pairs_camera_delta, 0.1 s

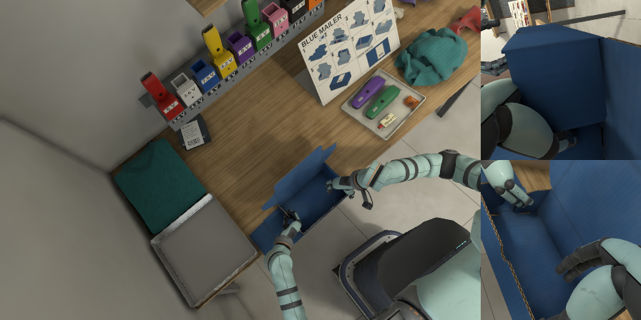R 343 115 1141, 24 47 85, -88 -26 39, 57, tips 13 5 104, 18 74 105, 4 74 105. L 171 205 1221, -21 -46 86, -82 57 11, 0, tips 13 -35 103, 18 -45 106, 1 -45 105. Base. Camera 1268, -19 -34 -92

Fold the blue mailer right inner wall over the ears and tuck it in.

R: position x=-3 y=+9 z=-1 rotation rx=-5.5 ry=+8.1 rz=+10.7 grip=+6 thumb thumb_x=+0 thumb_y=-2 thumb_z=+0 index index_x=+0 index_y=+2 index_z=+0 middle middle_x=+0 middle_y=+2 middle_z=+0 | L: position x=+0 y=+1 z=+3 rotation rx=-0.2 ry=+0.3 rz=+0.0 thumb thumb_x=+5 thumb_y=-24 thumb_z=-13 index index_x=-2 index_y=+20 index_z=-10 middle middle_x=+2 middle_y=+9 middle_z=-5
